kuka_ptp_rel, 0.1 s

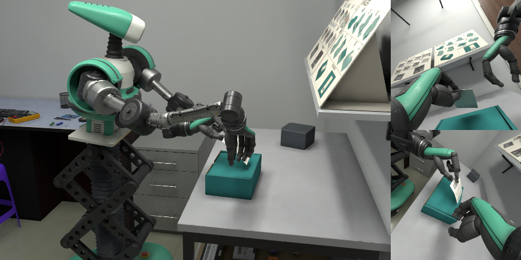R joints 78 40 -24 40 77 -111 -83, 564 -408 154, -4 2 -100, 18 98 1, 25, tips 15 27 124, 21 67 126, 4 67 125, -13 67 122, -28 70 109. L joints 64 -15 -85 75 -40 -79 100, 528 -265 173, 83 -26 -49, -53 -12 -84, 0, tips 14 -41 123, 17 -51 125, 6 -45 62, -10 -43 56, -22 -42 51. Torso joints 254. Base. Camera 695 -1634 636, -19 93 -30, 98 20 -1

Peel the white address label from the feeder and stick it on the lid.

R: PTP_REL {A1 -1.48, A2 -0.18, A3 0.49, A4 2.42, A5 0.54, A6 0.41, A7 1.72}
L: PTP_REL {A1 0.08, A2 -0.69, A3 -0.53, A4 -1.64, A5 0.61, A6 -1.03, A7 4.28}
L: GRIP(0.3)
